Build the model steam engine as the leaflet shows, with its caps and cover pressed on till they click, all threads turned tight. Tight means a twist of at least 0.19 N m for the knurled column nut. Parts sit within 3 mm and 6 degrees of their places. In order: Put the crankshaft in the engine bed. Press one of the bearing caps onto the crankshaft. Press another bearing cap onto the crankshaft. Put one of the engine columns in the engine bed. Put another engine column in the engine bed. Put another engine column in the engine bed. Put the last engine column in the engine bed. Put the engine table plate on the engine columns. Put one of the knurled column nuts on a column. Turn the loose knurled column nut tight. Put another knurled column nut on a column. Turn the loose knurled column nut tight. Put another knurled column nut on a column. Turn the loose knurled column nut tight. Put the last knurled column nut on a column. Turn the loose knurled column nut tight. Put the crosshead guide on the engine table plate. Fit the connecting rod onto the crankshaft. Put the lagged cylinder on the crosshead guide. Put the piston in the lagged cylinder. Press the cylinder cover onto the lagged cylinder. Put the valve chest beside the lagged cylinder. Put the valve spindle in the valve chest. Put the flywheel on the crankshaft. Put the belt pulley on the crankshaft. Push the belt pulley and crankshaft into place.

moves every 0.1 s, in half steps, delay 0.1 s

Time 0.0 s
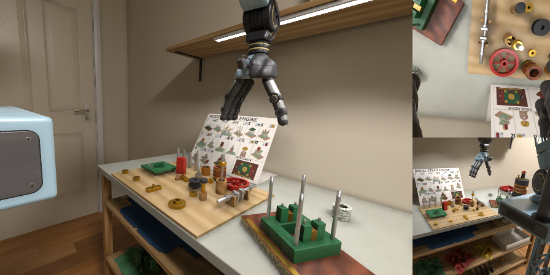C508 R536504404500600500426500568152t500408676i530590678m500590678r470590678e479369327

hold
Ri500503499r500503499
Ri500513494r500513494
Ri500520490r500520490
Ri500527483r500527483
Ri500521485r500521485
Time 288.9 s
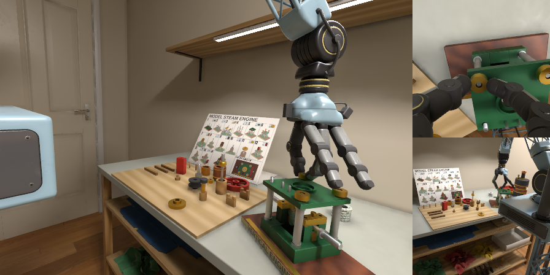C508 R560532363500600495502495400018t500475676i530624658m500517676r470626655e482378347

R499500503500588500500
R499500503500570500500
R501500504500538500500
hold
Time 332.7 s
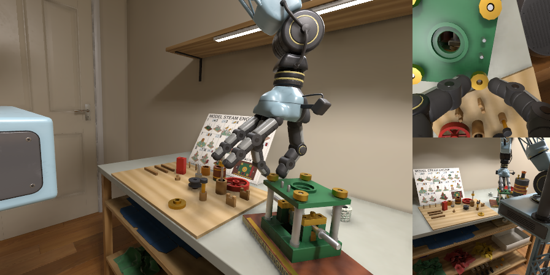C508 R539530358492600496407491464021t500475676i530626655m500519677r470626655e463379364

R500500500500410500500t500496499i500499501m500505500
R500498500500398500500m500505501r500499501
R497498499500392500500t500499500m500504501
R500498500500392500500i500499501
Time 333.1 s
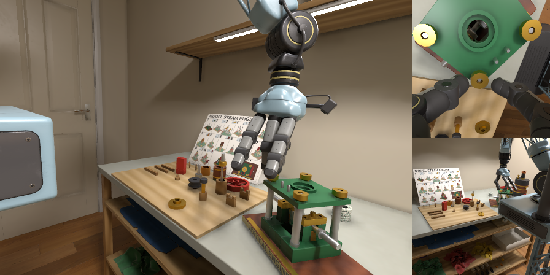C508 R539529358496600492451491413029t500472676i530626656m500524678r470626656e464375357

R498500501500394500500
R498500501502394499500m500501500
R500500500502396499500
R500498500500400500500
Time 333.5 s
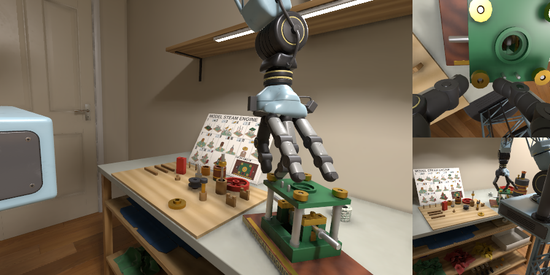C508 R539529358502600492529491405031t500472676i530625657m500525678r470625656e466371349

R497500499500402500500
R499500498500404500500
R499500498502406499500
R500500500502408499500
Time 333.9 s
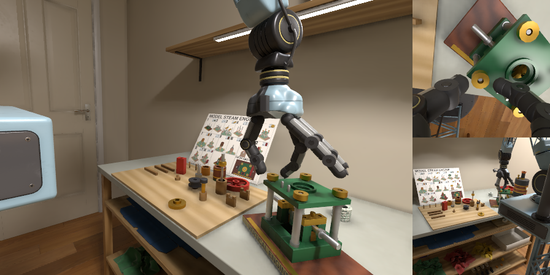C508 R539530358507600495585491449031t500472676i530625657m500526678r470625656e468368339

R499498498500408500500
R499500498500410500500
R500500500501412502500
R502500499501412502500e531498444
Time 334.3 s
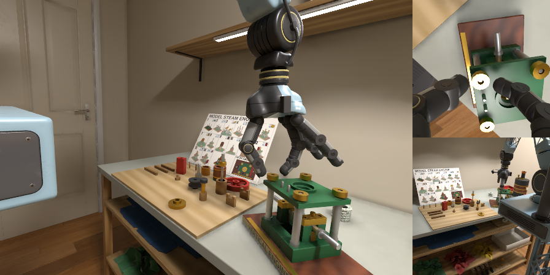C508 R539530358509600501599491515031t500472676i530625657m500526678r470625656e472366329

R501500497500416500500
R501500497502426499500
R500506500503454501500
R500514500501484502500
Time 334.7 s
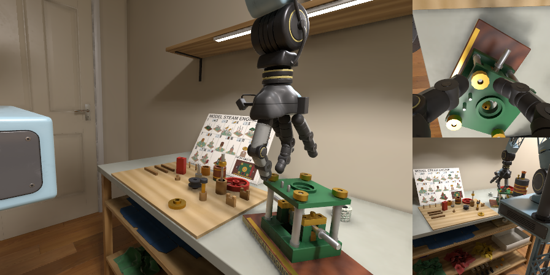C508 R539530358507600506574491566031t500472676i530625657m500526678r470625656e477366319

R500514500
hold
hold
R500500500
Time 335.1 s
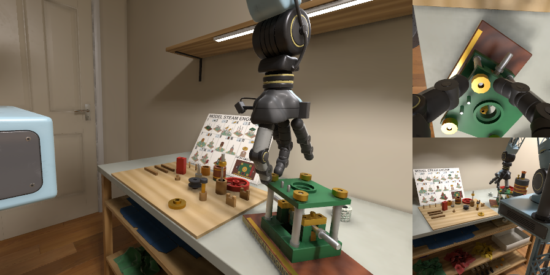C508 R539532358506600506573492568031t500472676i530625657m500526678r470625656e480367318

Rt500506500i500501499m500491500r500501499
Rm500481495
Rm500481494
Ri500501499m500479491
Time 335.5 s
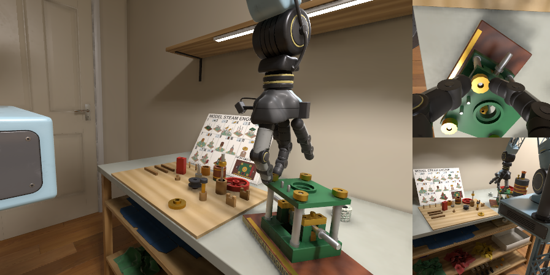C508 R539532358506600506573491568021t500475676i530626656m500519678r470626656e480367318

Rt500505499m500479491
Rt500507498
Rt500509496
Rt500511495
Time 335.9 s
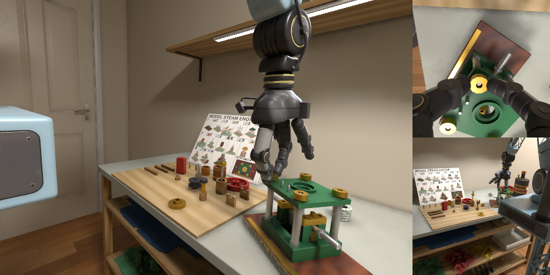C508 R539532359506600506573491568019t500475677i530626655m500517677r470626655e480367318

Rt500513494
hold
hold
R497498499500528500500
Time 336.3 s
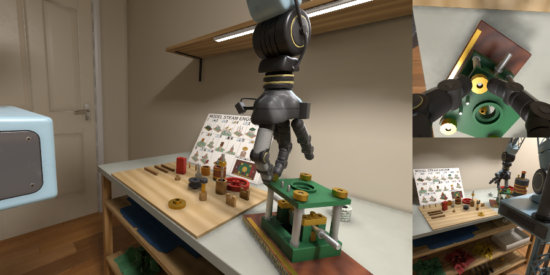C508 R539532359506600506573491568018t500476675i530626655m500518677r470626655e480367318

R497498499500558500500
R497498499500578500500
R497498499500588500500
R497498499498592501500
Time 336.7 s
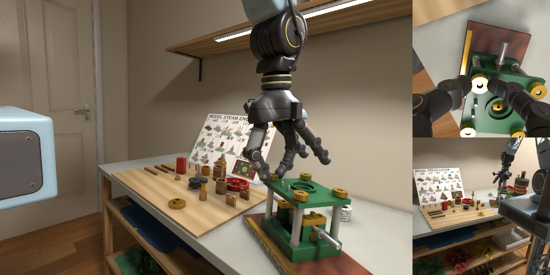C508 R539532358508600503595491531018t500476675i530626655m500518677r470626655e477367324

R496498501498594501500
R496498501498594501500
R498498501500596500500
R498498501500598500500
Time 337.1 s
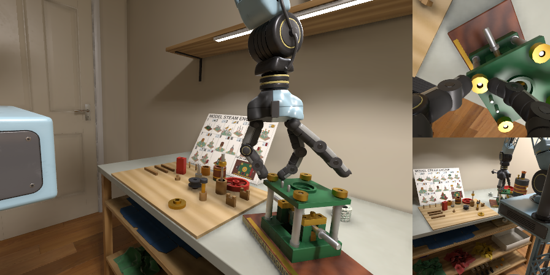C508 R539532358508600497593491464018t500476675i530626655m500518677r470626655e472368335

R496498501498600501500
R498498501498600501500
R498498501500604500500
R498498501500606500500
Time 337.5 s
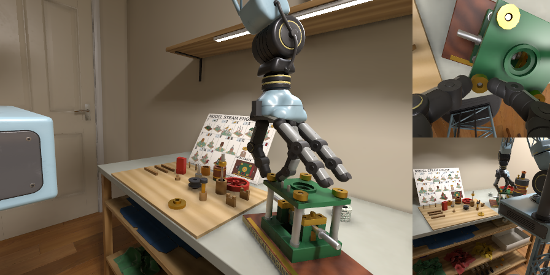C508 R539532358504600492544491411018t500476675i530626655m500518677r470626655e468371346

R499498503500606500500e490520544
R499498503500606500500
R499498503500606500500
R499498503500606500500
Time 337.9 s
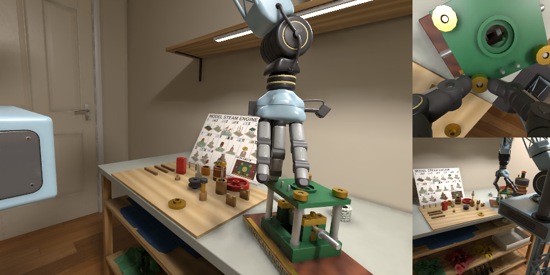C508 R539532358498600492467492406018t500476675i530626655m500518677r470626655e465375356

R501498502501606502500
R501500502501602502500
R501500502500588500500
R501500502500570500500
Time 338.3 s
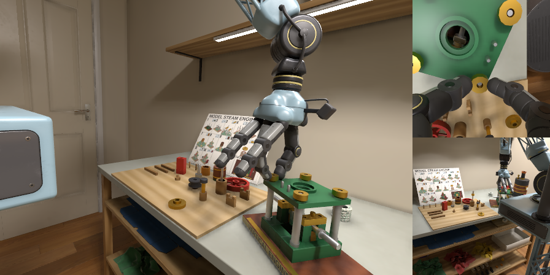C508 R539532358492600496411491455018t500476675i530626655m500518677r470626655e464380364

R501500502500538500500
R501500502500512500500
hold
hold
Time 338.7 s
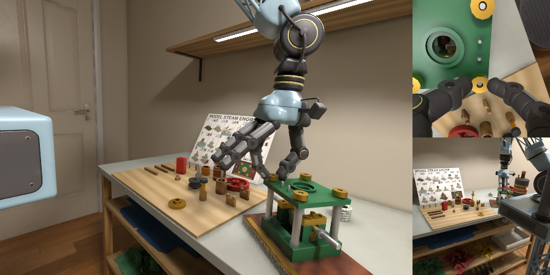C508 R539532358492600498403491478018t500476675i530626655m500518677r470626655e463382368

Rt500501501m500485495
R500496500t500500501m500496498
R500490500500488500500t500500499m500501500
R501484502500474500500t500501499
R500486500500452500500t500500499m500501500
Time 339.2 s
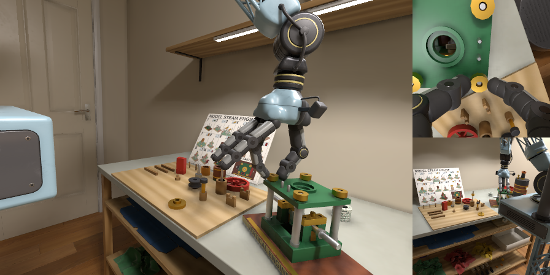C508 R539531358492600497404491475020t500475676i530626655m500518677r470626655e462381367

R500494500500432500500t500497500m500505500
R500500500500412500500t500496501i500499501m500507501r500499501
R500500500500398500500
R498498501500392500500
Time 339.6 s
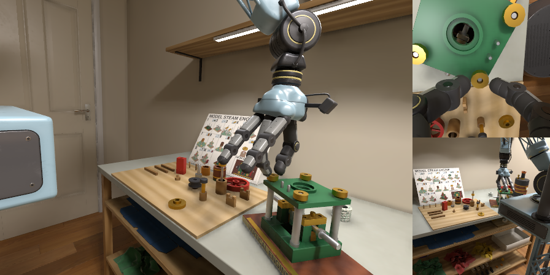C508 R539529358494600494426491433026t500474675i530626655m500522677r470626656e462377362

R500498500500392500500i500499501
R498500501500392500500m500501500
R497500499500394500500
R499498498502398499500
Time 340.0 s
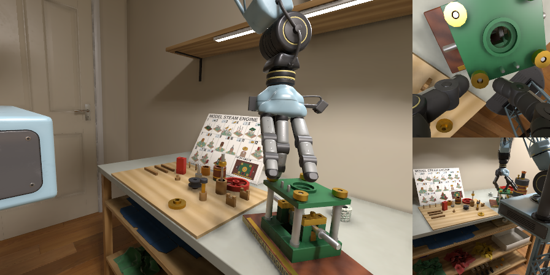C508 R539530358500600491498491400030t500472676i530625656m500525678r470625656e464373354

R499498498502400499500
R500500500500402500500
R498500501500404500500
R498500501500404500500
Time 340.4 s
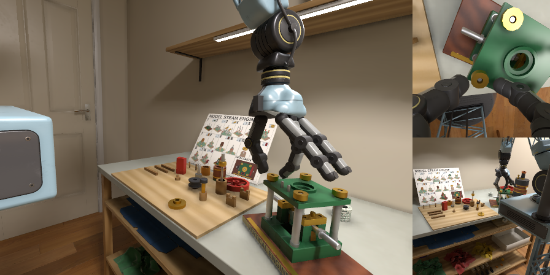C508 R539529358506600493567491427031t500472676i530625657m500526678r470625656e466369343

R499500498500406500500
R501500497500408500500e526490442
R499500498501410502500
R499500498501410502500
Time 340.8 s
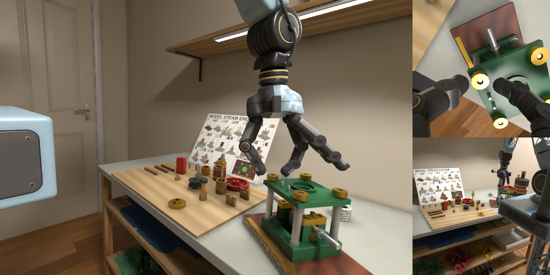C508 R539530359509600498599491488031t500472676i530625657m500526678r470625656e471366333

R500500500503412501500
R500500500502418499500
R501500497500426500500
R502506499500450500500
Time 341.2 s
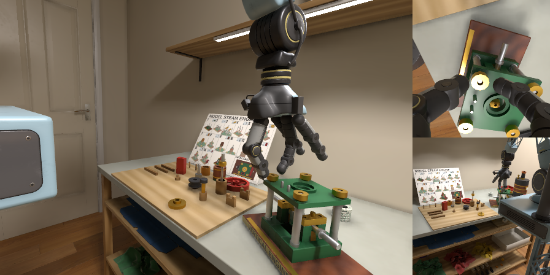C508 R539530358508600504586491551031t500472676i530625657m500526678r470625656e476366322

R500516500
R500514500501498502500
hold
hold
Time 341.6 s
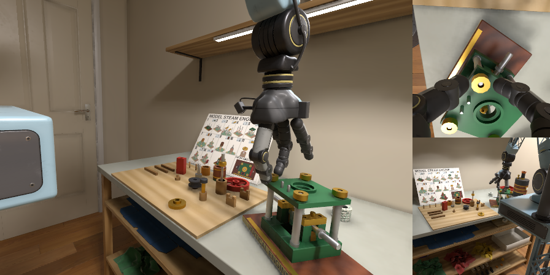C508 R539532358506600506572491569031t500472676i530625657m500526678r470625656e480367319

hold
Rt500505500i500501499m500486499r500501499
Rm500481495
Rm500481494
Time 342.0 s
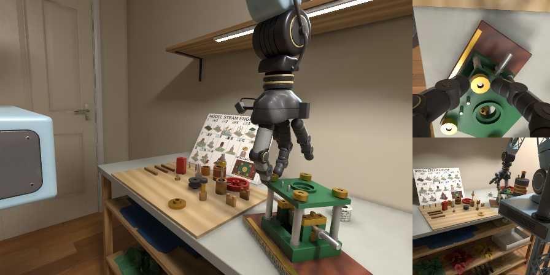C508 R539532358506600506573491568023t500474676i530625656m500520678r470625656e480367319

Rt500505499i500501499m500479491
Rt500508499m500479491
Rt500511498
Rt500514497
Rt500516495
Rt500517494
hold
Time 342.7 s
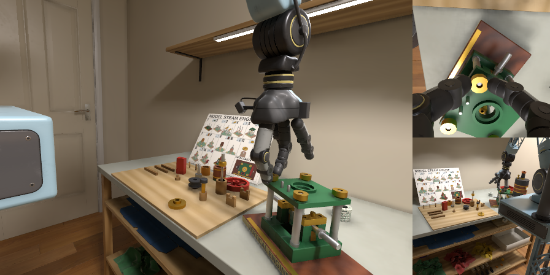C508 R539532359506600506573491568019t500476677i530626655m500518678r470626655e480367319

hold
R499502498500528500500
R499502498500558500500
R498500501500578500500
R498500501500588500500
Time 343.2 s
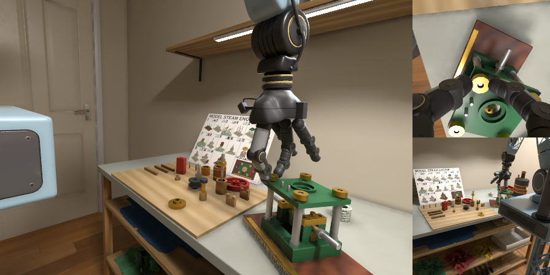C508 R539532358507600505585491552019t500477676i530626655m500519678r470626655e478367322

R498502501500592500500
R498500501498592501500
R500500500498592501500
R500500500498594501500
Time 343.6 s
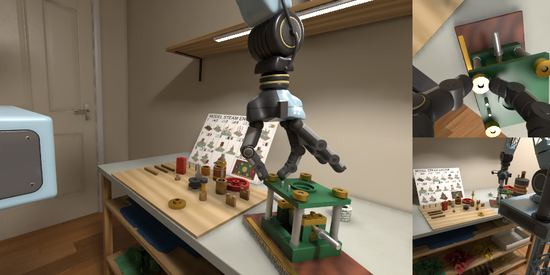C508 R539532358509600500599492488019t500477676i530626655m500520678r470626655e472367333

R498500501498596501500
R498500501498598501500
R498500501500600500500
R498500501500602500500
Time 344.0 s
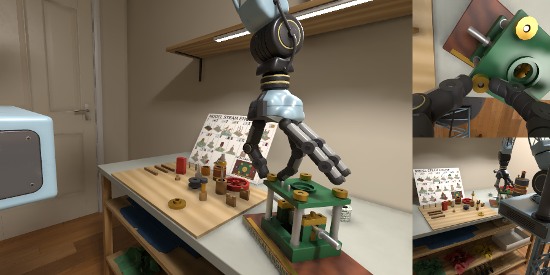C508 R539532358506600494567492426019t500477676i530626655m500520678r470626655e468370345

R498500501498604501500
R498500501498604501500
R498500501500604500500
R500500500500606500500
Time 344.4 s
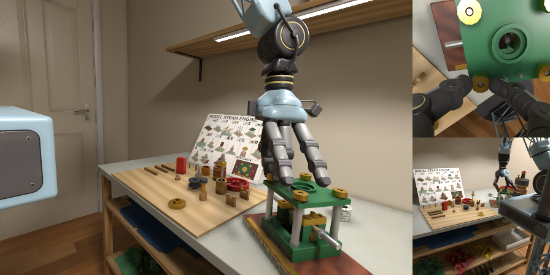C508 R539532358500600491496491400019t500477676i530626655m500520678r470626655e465374356

R498500501500606500500
R498500501501604502500
R498500501501600502500
R498502501500588500500
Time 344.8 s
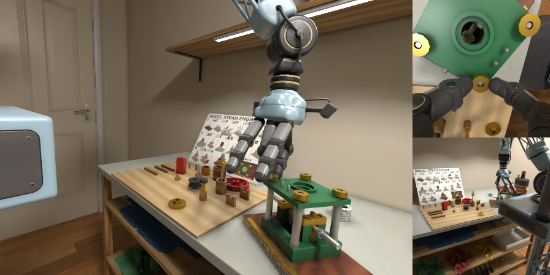C508 R539532358494600494426492433019t500477677i530626655m500519678r470626655e463379365

R498502501500568500500
R498500501500538500500
hold
hold
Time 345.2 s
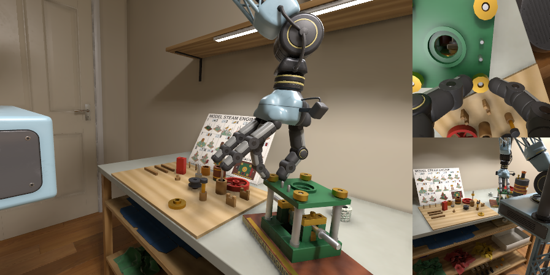C508 R539532358492600497403492477019t500477677i530626655m500519678r470626655e461383370

Rt500500499m500479491
Rm500490497
Rt500501500m500501500
R501492502502488499500t500502500
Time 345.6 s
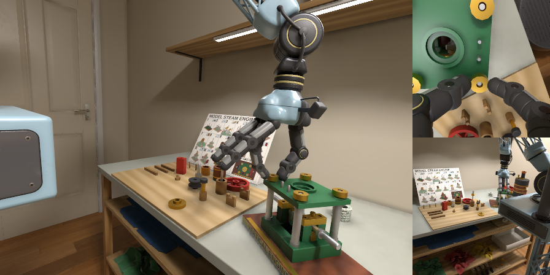C508 R539532358492600497403491478021t500474677i530626655m500518677r470626655e461383370

R501484502500474500500t500502500m500502500
R500486500500452500500t500500499m500501500
R500494500500430500500t500499500m500502500
R500500500500408500500t500496499i500499501m500505500r500499501
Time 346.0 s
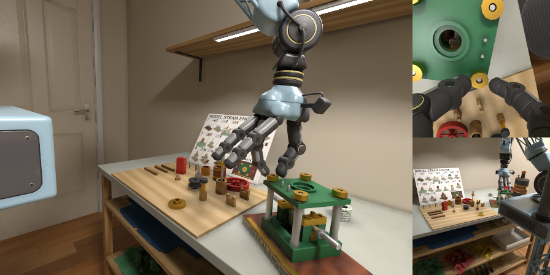C508 R539529358493600496409492460022t500475677i530626655m500520678r470626655e461380367

R500500500500396500500
R498498501500392500500
R500498500500392500500t500499500i500499501
R499500498500394500500m500501500
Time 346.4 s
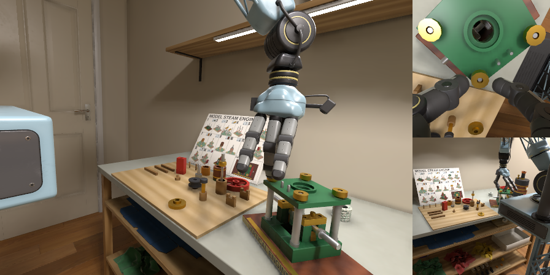C508 R539529358497600492460491409030t500472676i530626656m500525678r470625656e462376360

R498500501500394500500
R498500501500394500500
R497498499500396500500
R499498498500400500500
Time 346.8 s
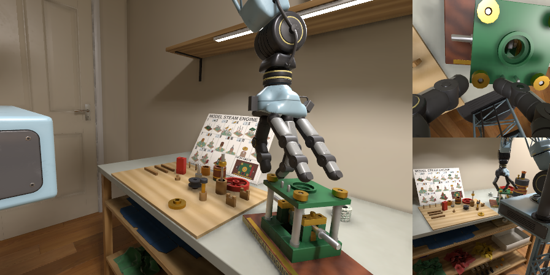C508 R539530358503600492538491408031t500471676i530625657m500526678r470625656e464371350

R500500500500402500500
R500500500500406500500
R499500498502408499500
R499500498503410501500
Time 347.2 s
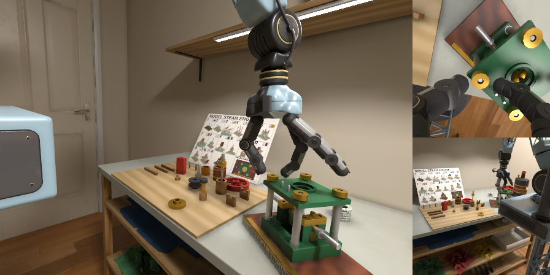C508 R539530358508600495590491457031t500471676i530625657m500526678r470625656e468367340

R499500498501410502500e528492441
R500500500500410500500
R500500500500410500500
R499498498501414502500
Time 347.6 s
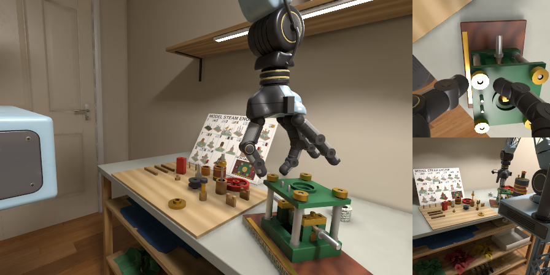C508 R539530358509600502597491524031t500471676i530625657m500526678r470625656e473366328

R502500499501420502500
R502504499502440499500
R500514500502472499500
R500516500
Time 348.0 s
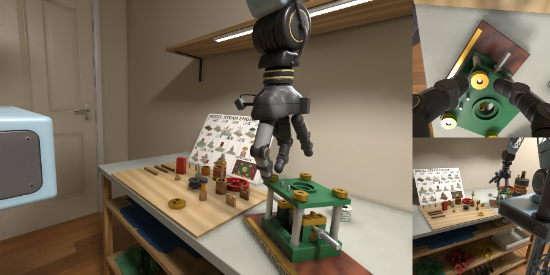C508 R539530358506600506568491572031t500472676i530625657m500526678r470625656e478366319

R500510500
hold
hold
hold
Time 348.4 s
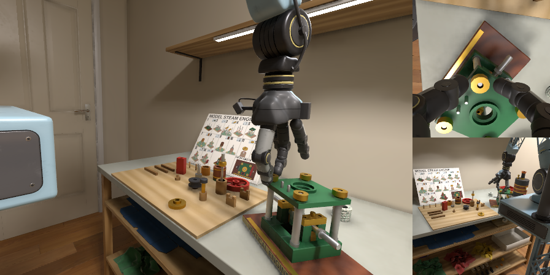C508 R539532358506600507566491574031t500472676i530625657m500526678r470625656e480367319

Rt500506500i500501499m500483497r500501499
Rm500482495
Rm500482495
Rt500504499m500480491
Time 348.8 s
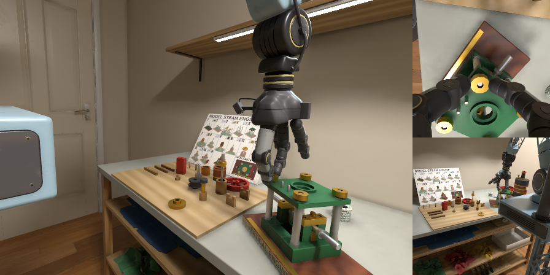C508 R539532359506600507566491574021t500475676i530625656m500519677r470626656e480367319

Rt500506499m500480491
Rt500509498
Rt500511497
Rt500513497
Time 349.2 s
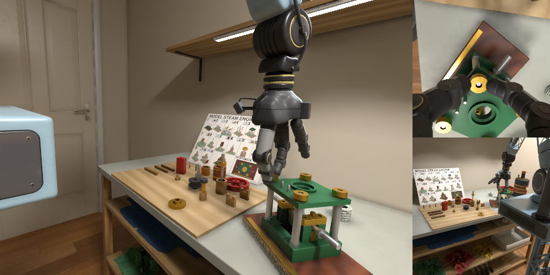C508 R539532359506600507567491574019t500475677i530626656m500516676r470626655e480367319

Rt500514496
hold
hold
hold
R499502498498528501500
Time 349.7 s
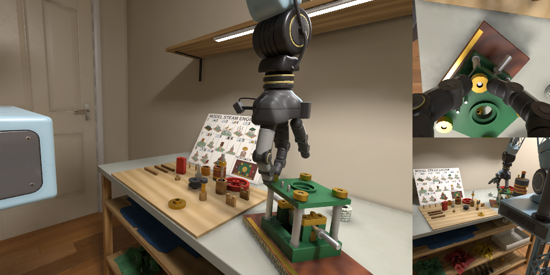C508 R539532359506600507567491574017t500476677i530626656m500517676r470626655e479367319

R497502499499558503500
R496502501501578502500
R498504501500588500500
R498502501498592501500
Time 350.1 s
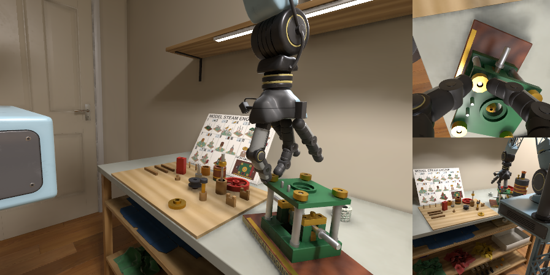C508 R539532358508600505588491546017t500477677i530626656m500517676r470626655e477367324

R498502501498594501500
R498504501498596501500
R496502501498598501500
R496502501498598501500
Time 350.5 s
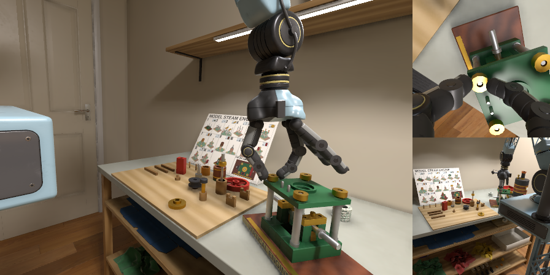C508 R539532358509600499597491480017t500477677i530626656m500517676r470626655e471368336

R498502501500598500500
R499502503500600500500
R499502503500602500500
R499504503498604501500
